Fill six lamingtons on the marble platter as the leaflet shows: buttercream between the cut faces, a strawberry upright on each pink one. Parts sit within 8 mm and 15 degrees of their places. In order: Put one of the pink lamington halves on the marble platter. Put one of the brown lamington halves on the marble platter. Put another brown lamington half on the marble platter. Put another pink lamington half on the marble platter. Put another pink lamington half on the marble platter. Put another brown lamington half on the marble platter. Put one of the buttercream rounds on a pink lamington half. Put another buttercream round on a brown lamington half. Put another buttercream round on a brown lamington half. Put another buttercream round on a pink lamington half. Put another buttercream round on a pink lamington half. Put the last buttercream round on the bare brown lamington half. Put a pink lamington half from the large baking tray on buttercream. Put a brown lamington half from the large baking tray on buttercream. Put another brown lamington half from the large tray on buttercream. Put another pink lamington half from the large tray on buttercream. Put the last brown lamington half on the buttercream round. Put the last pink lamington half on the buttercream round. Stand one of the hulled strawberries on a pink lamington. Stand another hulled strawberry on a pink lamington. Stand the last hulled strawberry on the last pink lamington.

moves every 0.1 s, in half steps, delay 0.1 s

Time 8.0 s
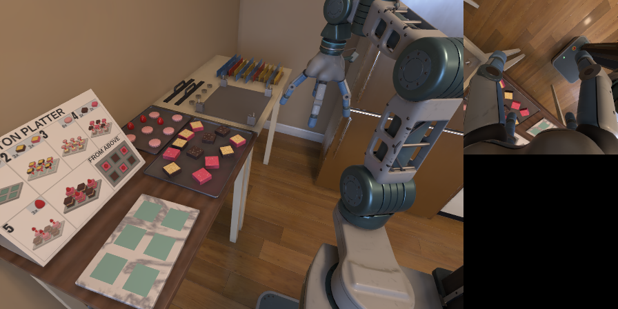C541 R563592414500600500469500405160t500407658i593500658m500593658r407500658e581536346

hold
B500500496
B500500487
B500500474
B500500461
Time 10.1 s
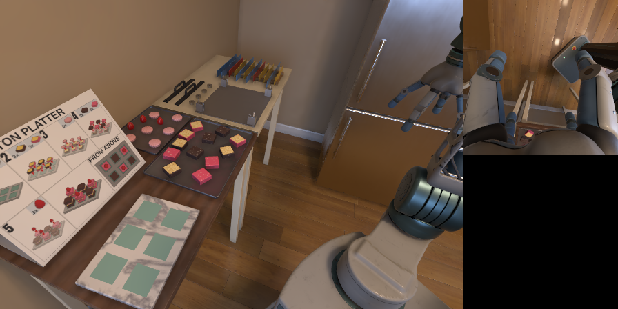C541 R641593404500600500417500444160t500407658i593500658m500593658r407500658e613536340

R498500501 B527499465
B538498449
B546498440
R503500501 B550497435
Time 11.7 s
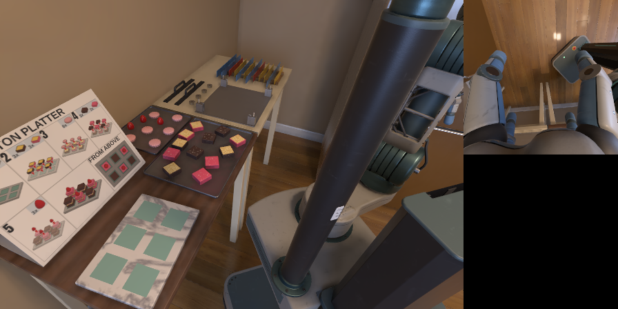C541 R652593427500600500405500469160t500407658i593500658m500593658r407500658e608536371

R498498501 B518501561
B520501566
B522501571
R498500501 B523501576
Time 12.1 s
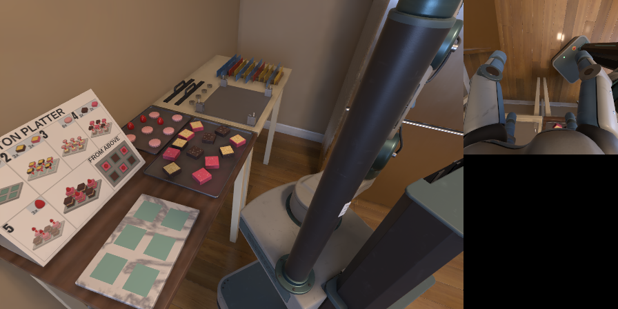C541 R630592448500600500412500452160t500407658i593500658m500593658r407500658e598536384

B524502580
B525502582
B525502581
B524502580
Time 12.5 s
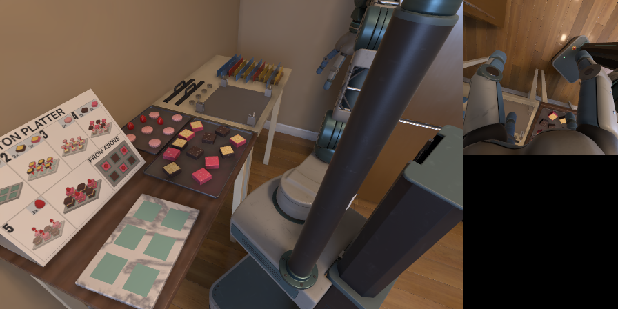C541 R597593468500600500426500432160t500407658i593500658m500593658r407500658e582536399

B523502578
B522502574
B521502569
B520501564
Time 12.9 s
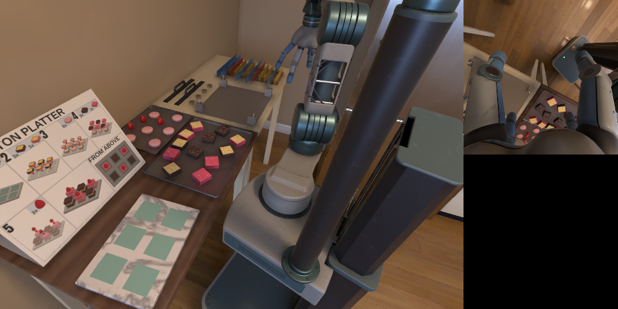C541 R562592480500600500444500417160t500407658i593500658m500593658r407500658e563536409

B518501556
R502500499 B515501549
B513501541
B510501532
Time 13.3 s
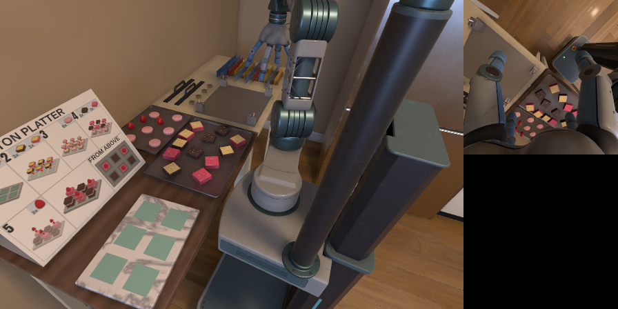C541 R535592483500600500459500409160t500407658i593500658m500593658r407500658e547536414

B507501522
R503500501 B504500513
R504500500
hold
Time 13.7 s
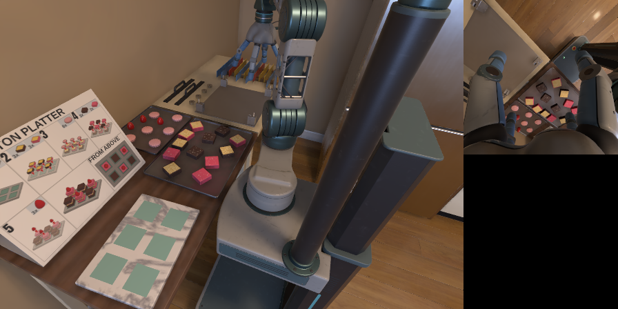C541 R526592484500600500464500407160t500407658i593500658m500593658r407500658e540536415

hold
hold
R487502498500502500500t500503500i497500500m500497500r503500500
R476502497500506500500t500512500i488500500m500488500r512500500
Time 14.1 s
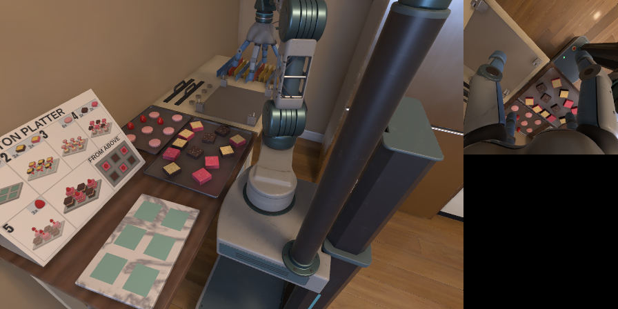C541 R526592484500600500464500407160t500407658i593500658m500593658r407500658e540536415

R467506498500508500500e499500494
R468512495500508500500t500511499i489500499m500489499r511500499e508500493
R472514491500508500500t500511499i490500499m500490499r510500499e504500495
R471512493502510499500t500512500i489500500m500489500r511500500
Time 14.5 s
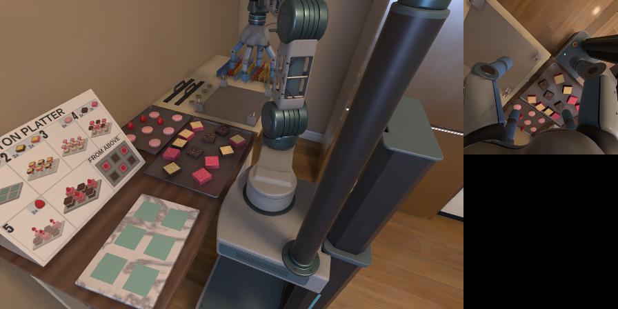C541 R520594483500600500459500409140t500421657i580500658m500580658r420500658e540536414

R463516495500510500500t500513500i488500500m500488500r512500500
R450532493500516500500t500513500i488500500m500488500r512500500
R438548491500524500500t500512500i488500500m500488500r512500500
R431558491500528500500t500512500i488500500m500488500r512500500
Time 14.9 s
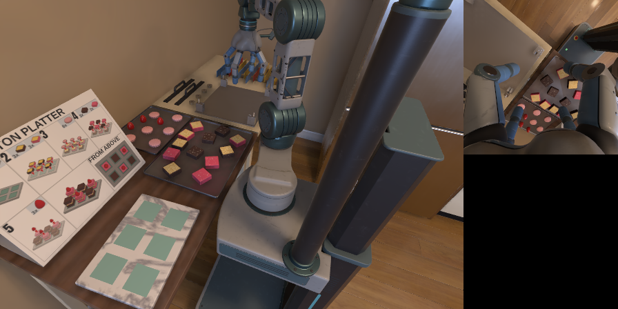C541 R511600481500600500449500414110t500437657i566500657m500566657r434500657e538536414

R432560490500530500500t500512500i488500500m500488500r512500500
R438564491500530500500t500512500i488500500m500488500r512500500
R440564490500528500500t500512500i488500500m500488500r512500500
R440566490500528500500t500510500i488500500m500488500r512500500
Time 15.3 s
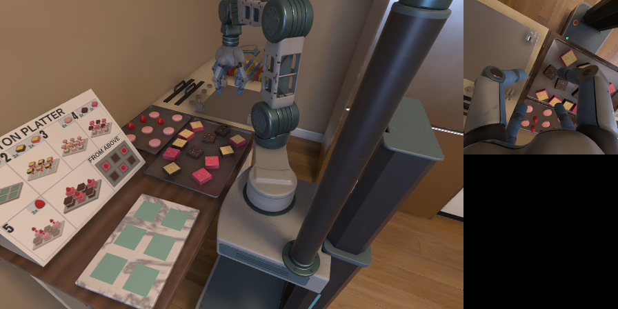C541 R497613479500600500432500427082t500452657i552500658m500552658r448500658e531536416

R442566491501528502500t500505500i489500500m500489500r511500500
R442568491501526502500t500503500i495500500m500495500r505500500
R442568491501526502500t500501500i499500500
R441566492502526499500t500507499i491500498m500491498r509500498
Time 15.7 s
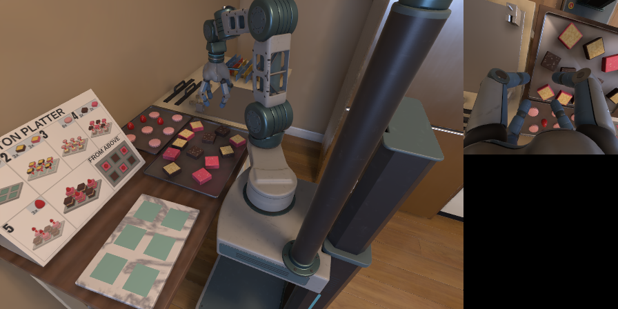C541 R485627477500600499419500442063t500459657i542500658m500542658r458500658e523537420

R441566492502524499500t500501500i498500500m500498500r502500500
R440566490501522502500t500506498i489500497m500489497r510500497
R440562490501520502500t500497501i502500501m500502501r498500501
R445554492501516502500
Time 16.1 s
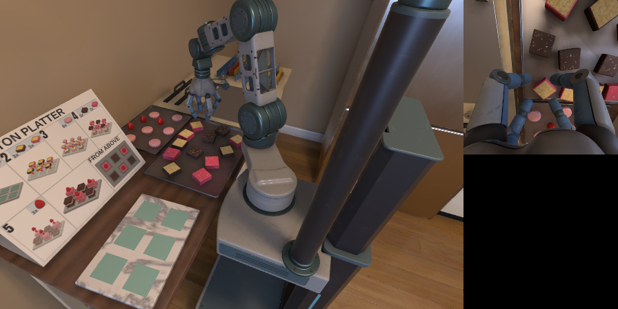C541 R472641475501600500410500457052t500464656i535500656m500535656r464500656e512539426

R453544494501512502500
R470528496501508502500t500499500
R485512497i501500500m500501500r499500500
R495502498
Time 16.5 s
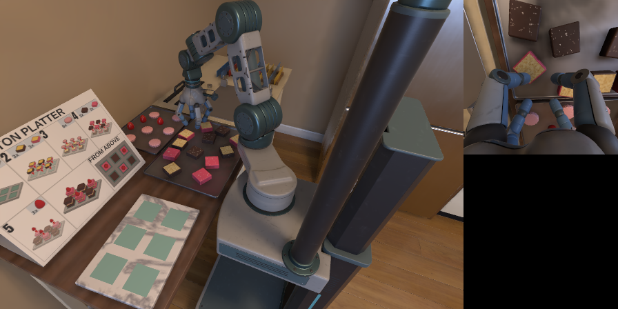C541 R464650474500600500407500465059t500461658i539500658m500539658r461500658e503542430

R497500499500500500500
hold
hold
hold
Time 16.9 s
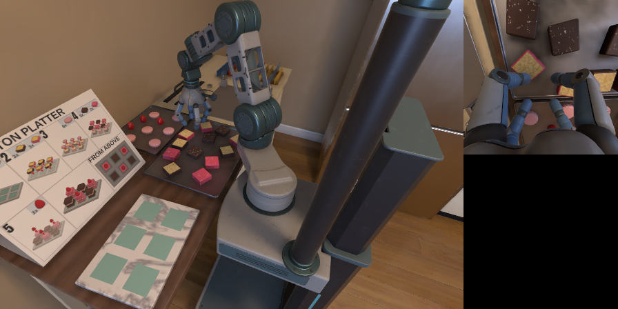C541 R463650474500600500406500465059t500461657i539500658m500539658r461500658e502542431

R500490500
R503478501
R517464502
R534464504500498500500
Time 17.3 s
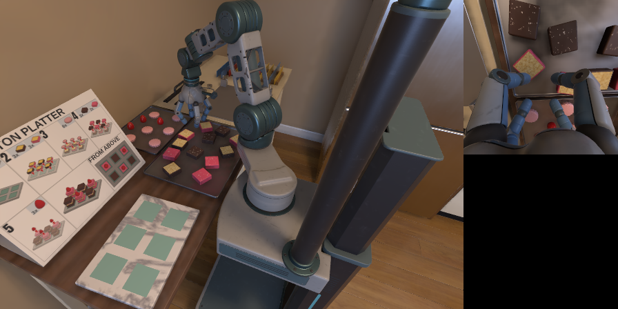C541 R464647474500600500407500464059t500461657i539500658m500539658r461500658e503542430

R550492507500496500500
R555524508500494500500
R541530504
R522520502
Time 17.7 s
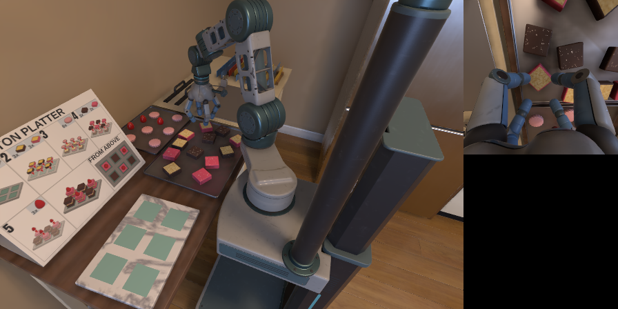C541 R474647476500600500408500462059t500461657i539500658m500539658r461500658e509540428

hold
hold
R500500500
hold
hold
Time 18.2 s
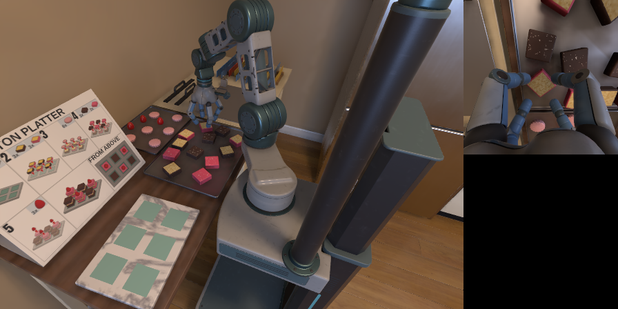C541 R475648476500600500408500462059t500461657i539500658m500539658r461500658e510540429

R500514500
R502526499500502500500
R502532499
R500530500t500505500i495500500m500495500r505500500
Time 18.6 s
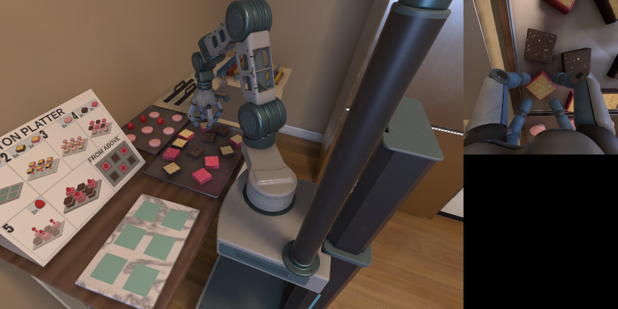C541 R475652476500600500407500462059t500461657i539500658m500539658r461500658e509541430

R500522500
R500512500t500505500i495500500m500495500r505500500
Rt500505500i495500500m500495500r505500500
Rt500505500i495500500m500495500r505500500
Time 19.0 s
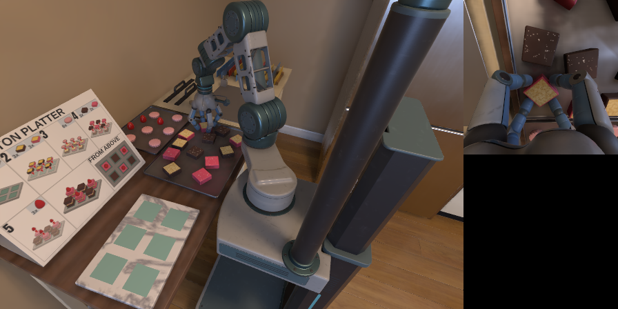C541 R475656476500600500407500463049t500466657i535500658m500534658r465500658e508542433

Rt500501500i498500500m500499500r505500500
Rt500502499i496500499m500496499r503500499
Rt500505498i491500497m500491497r508500497
R500494500t500507497i490500496m500489496r509500496
R500484500
R497468490500498500500t500506498e518492483
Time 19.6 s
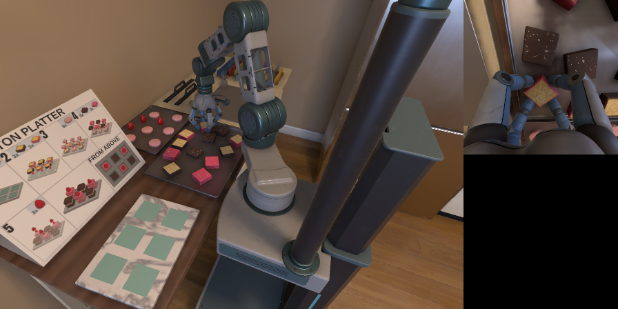C541 R475655476500600500407500463045t500468657i532500657m500532658r468500657e508542432

R492454473m500491497
R484452447500494500500
R472462417500490500500
R466476398499488498500
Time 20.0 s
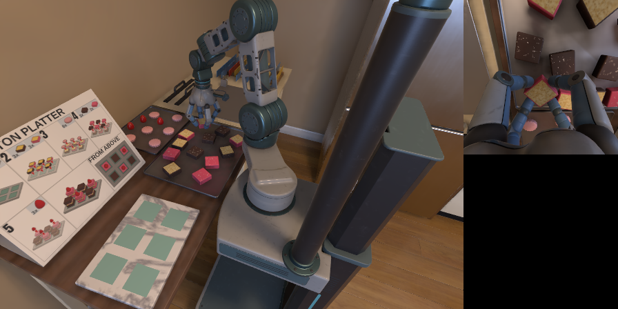C541 R473646468500600501409500460044t500469657i532500657m500532657r469500657e512539426

R465484391497486499500
R465488391497484499500
R465490391498482501500
R466494390498480501500
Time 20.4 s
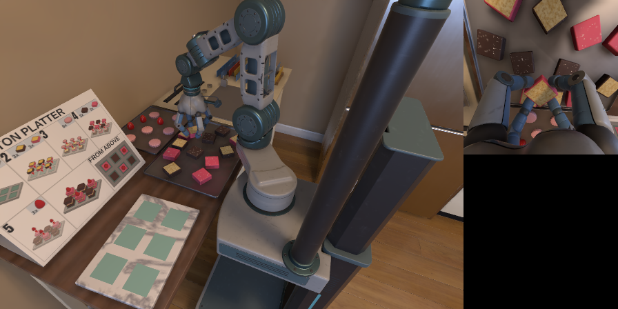C541 R466643445500600500413500450044t500469657i532500657m500532657r469500657e515536413

R466496390499478498500e511498483
R465496391499478498500e504500500
R466496393498478501500e496500505
R465498391498476501500e485500502
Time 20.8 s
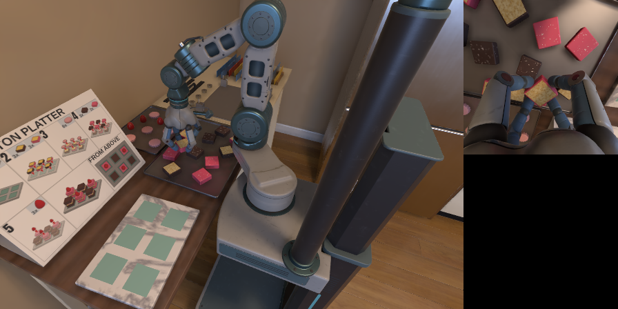C541 R459642422500600501422501437043t500469657i532500657m500532657r469500657e517536409

R466498389497476499500e472500495
R466500389497476499500
R464500390498476501500
R465502391498476501500
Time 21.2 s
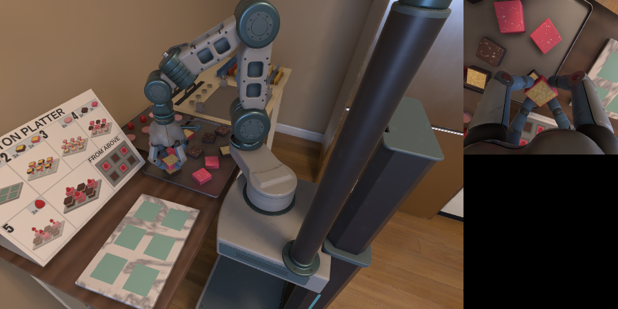C541 R452642399500600501434501425043t500469657i532500657m500531657r469500657e512536407

R465502391498476501500
R465502391498478501500
R465502391498478501500
R466502390497478499500
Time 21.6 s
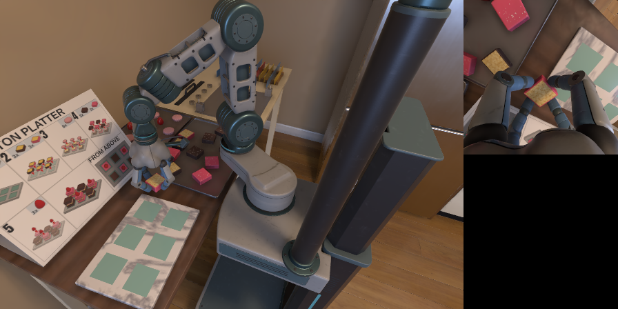C541 R444642376500600500447500415043t500469657i532500657m500531657r469500657e501536401

R465504391500478500500
R465506391500480500500
R465506391498480501500
R466506393498482501500
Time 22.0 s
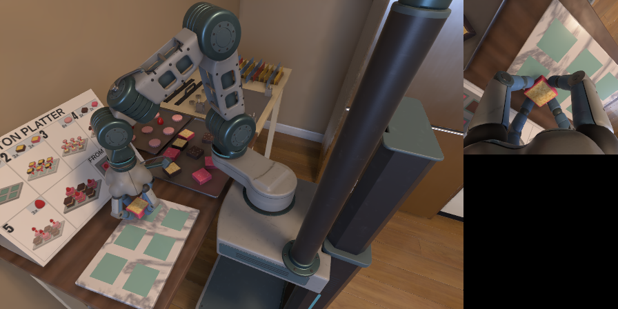C541 R437643353501600500461501408043t500469657i532500657m500531657r469500657e487538389

R467506392498484501500
R467508392498486501500
R469508398498486501500
R473508419498490501500
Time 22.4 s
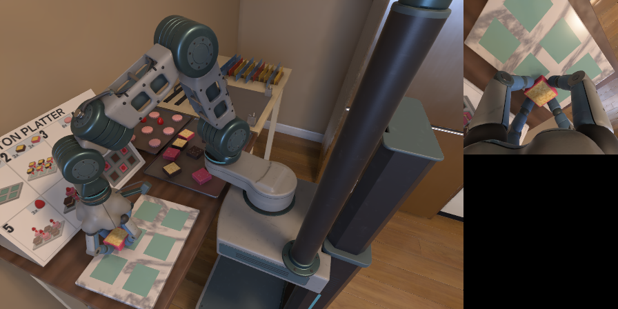C541 R430645330501600500472500404043t500469657i532500657m500531657r469500657e476541374

R482506448
R493502474499498503500
R498500492
hold
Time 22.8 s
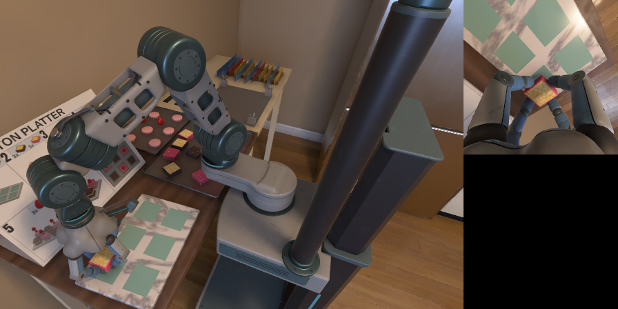C541 R427646320500600500476500403043t500469657i532500657m500531657r469500657e471544364

hold
hold
R499512503500502500500
R499526503502506499500
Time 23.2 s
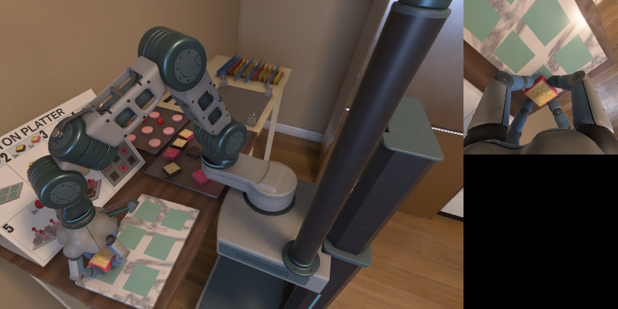C541 R427646320500600500476499403043t500469657i532500657m500531657r469500657e471544364

R498536501
R500536500t500503499i494500498m500493498r506500498
R501524502t500501499i498500499m500498499r502500499
R501510502t500499500i501500500m500501500r499500500
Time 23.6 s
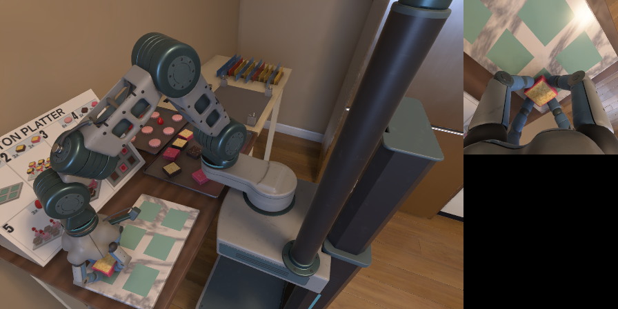C541 R427653320500600501473501404043t500469657i532500657m500532657r469500657e469546362

R500502500t500497500i503500500m500503500r497500500
Rt500495500i505500500m500505500r495500500
Rt500492500i508500500m500508500r492500500
Ri506500500m500506500r494500500
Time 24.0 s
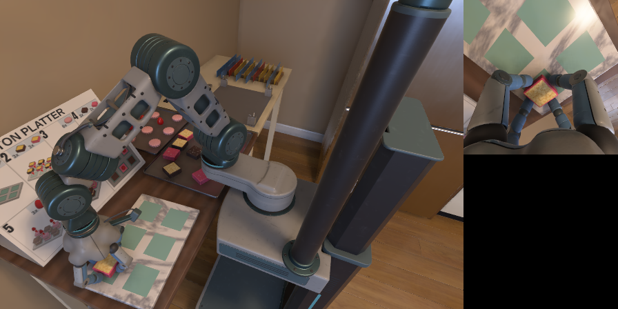C541 R427654321500600500473500404052t500465657i536500657m500535657r465500657e468546362

Ri503500500
R500494500
R500484500
R502470508
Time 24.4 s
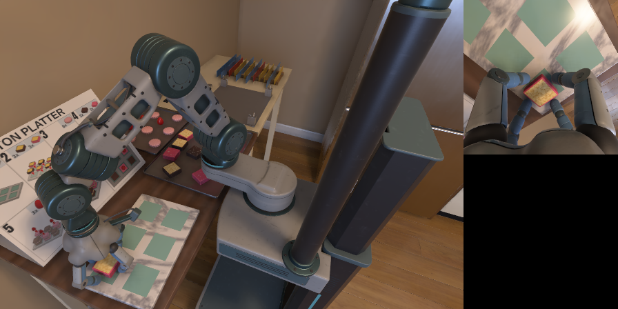C541 R427653320500600500473500404062t500459657i540500657m500540657r460500657e468546362

R506454519500502500500
R511452544500506500500
R520462573499510498500
R525478594499514498500i498500500m500497500r502500500
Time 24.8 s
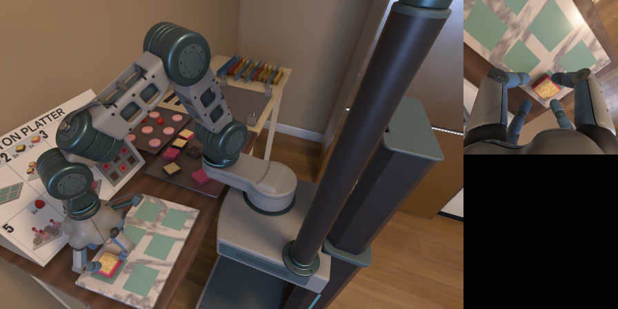C541 R428644327500600500470500404062t500459657i540500657m500540657r460500657e473543368

R529488601500516500500t500504499i493500498m500492498r507500498
R529496601502518499500t500500501i498500500m500498500r501500500
R527500602502520499500t500504500i494500499m500494499r505500499
R527502602499522498500t500499501i503500501m500504501r497500501
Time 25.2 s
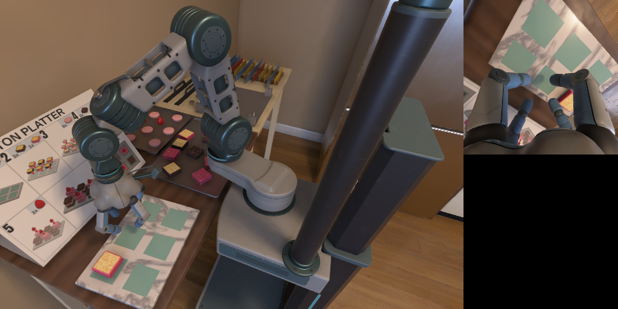C541 R434642348500600500459500409056t500461657i537500656m500536657r463500656e482539382

R530504603499522498500
R529508601502522499500
R527510602502522499500
R527510602502522499500
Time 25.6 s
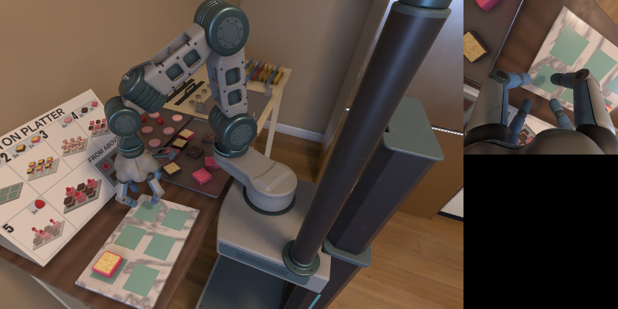C541 R440643369500600499445500417059t500461657i539500657m500539657r461500657e492537394

R527512602500522500500
R528512599500520500500
R529514601502518499500
R525514594502514499500
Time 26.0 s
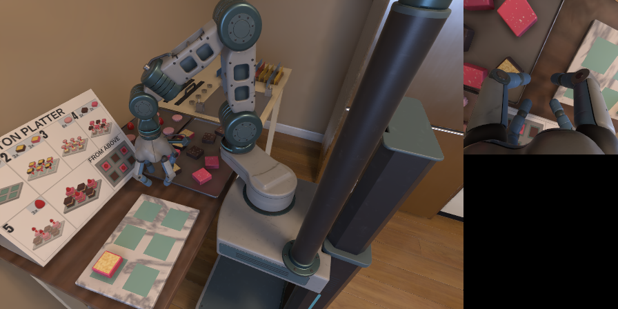C541 R446646391500600499433499426059t500461657i539500657m500539657r461500657e500536402

R523514583500512500500
R516512562500508500500
R511508537
R504504516
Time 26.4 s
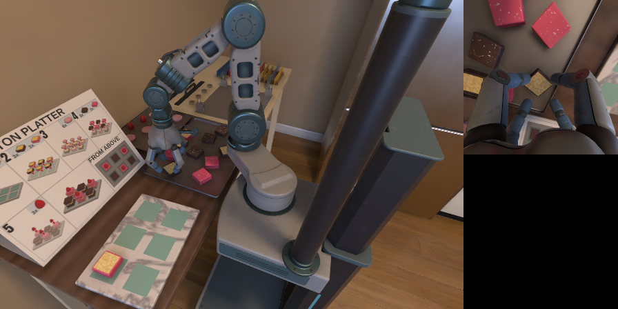C541 R450649406500600499428499431060t500461657i539500657m500539657r461500657e504536407

hold
hold
R500500500
hold
R500502500e501502506
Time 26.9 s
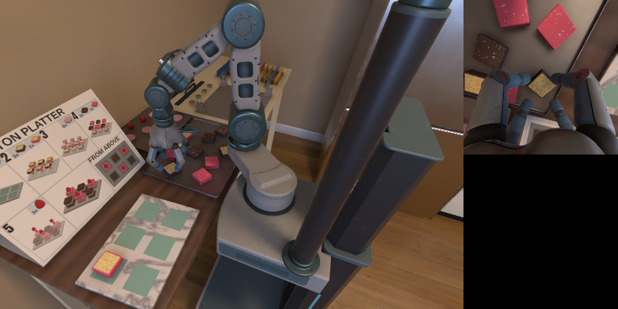C541 R450649408500600499428500431060t500461657i539500657m500539657r461500657e504536407

R500512500503500501500e495504507
R499522498
R499528498
R499530498t500505500i496500500m500495500r504500500
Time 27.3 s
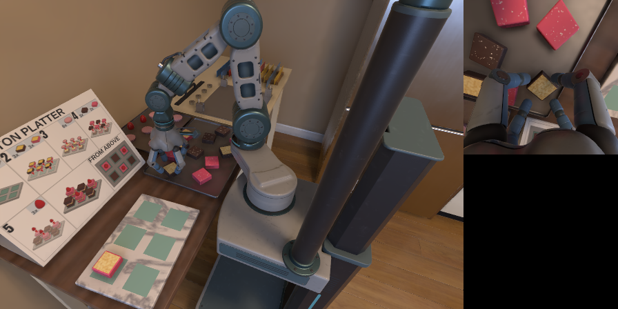C541 R450652407500600500428500431060t500461657i539500657m500539657r461500657e503537408

R500522500
R500510500t500505500i496500500m500495500r504500500
Rt500505500i496500500m500495500r504500500
Rt500505500i496500500m500495500r504500500
